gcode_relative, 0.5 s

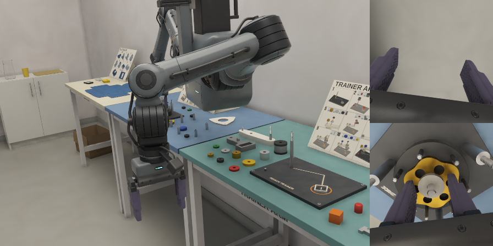R 89 -716 58, 0 0 -100, -96 28 0, 47. L 349 600 172, 0 0 -100, 99 13 0, 94. Base. Camera 458 1346 601, -23 -93 -30, -96 26 -7

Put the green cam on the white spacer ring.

T1 G91 G1 X-2.3 Y-0.2 Z33.3
